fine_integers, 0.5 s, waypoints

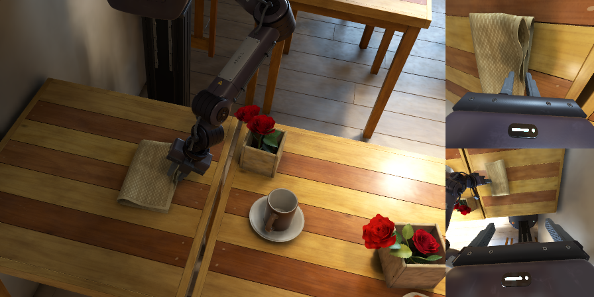R 441 24 1318, 0 0 -100, 0 -100 0, 110. L 563 244 824, 1 -40 -92, -4 91 -40, 24. Camera 1345 499 1892, -65 -11 -76, -23 97 6
44116,2411,131776,31388,9,-30,11000,56305,24427,82412,-602,30686,-6452,2359

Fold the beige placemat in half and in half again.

44098,2360,131780,31389,9,-38,11000,53657,24133,87475,-562,31344,-2049,5559
